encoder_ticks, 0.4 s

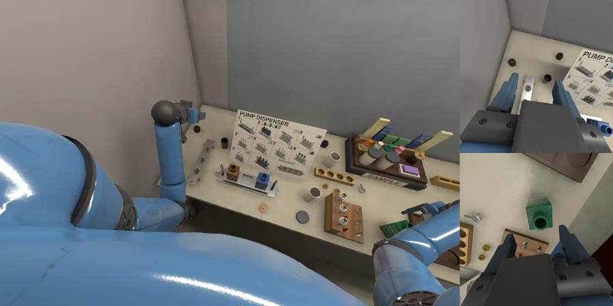R joints 49 33 70 0 -103 8, 437 -624 964, -1 1 -100, -84 -55 0, 76. L joints 17 9 133 10 -98 -9, 542 313 1158, 71 3 -71, 4 -100 0, 61. Torso joints 777. Base. Head 18 58. Camera 96 20 1688, 50 16 -85, 31 -95 0
2604,2418,2843,2049,876,2139,76,2239,2150,3561,2167,935,1948,61,777,0,0,2048,2251,2712

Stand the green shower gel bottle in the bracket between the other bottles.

2613,2435,2810,2047,897,2140,76,2238,2150,3562,2166,935,1948,61,777,0,0,2048,2251,2712
